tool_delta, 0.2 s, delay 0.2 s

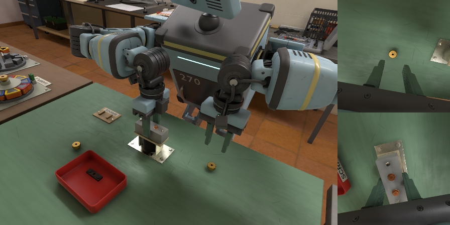R -28 420 514, 1 100 -1, 55 0 83, 36. L 154 400 437, -1 100 1, -83 -1 56, 39. Base. Camera 502, 3 57 82, 100 -6 0

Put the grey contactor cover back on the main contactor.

R497502503499501500490 L500499500500500500500 B500500500
